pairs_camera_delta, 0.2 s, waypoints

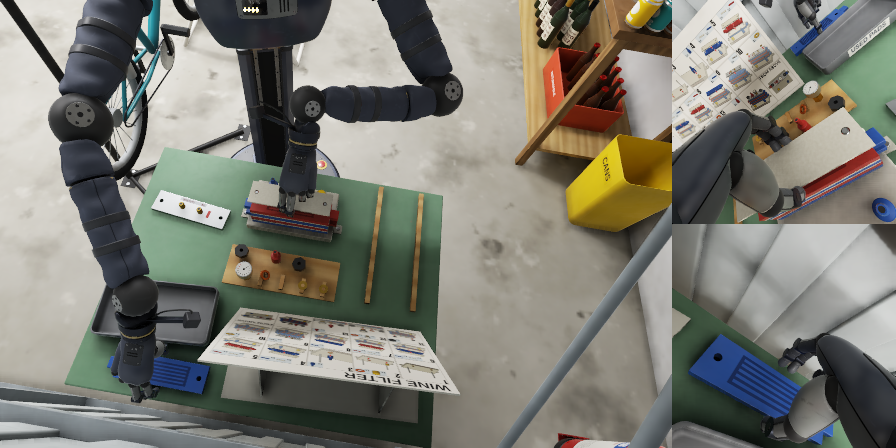R -371 305 849, -8 43 90, -17 88 -44, 63, tips 15 8 125, 24 85 125, 7 86 125, -10 40 66, -21 39 59. L -103 -61 938, -8 44 89, 15 -88 45, 50, tips 15 -14 124, 24 -79 125, 7 -79 125, -10 -42 56, -22 -42 51. Camera 1751, 8 -43 -90

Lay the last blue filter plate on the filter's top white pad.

R: position x=+0 y=+0 z=+1 grip=+1 thumb thumb_x=+0 thumb_y=-1 thumb_z=+0 index index_x=+0 index_y=+1 index_z=+0 middle middle_x=+0 middle_y=+0 middle_z=+0 ring ring_x=+0 ring_y=+0 ring_z=-1 little little_x=+0 little_y=+0 little_z=+0 | L: position x=+0 y=+0 z=+0 grip=-15 thumb thumb_x=+2 thumb_y=-31 thumb_z=-7 index index_x=-2 index_y=+16 index_z=-3 middle middle_x=-1 middle_y=+16 middle_z=-4 ring ring_x=+0 ring_y=+0 ring_z=+0 little little_x=+1 little_y=+0 little_z=+0
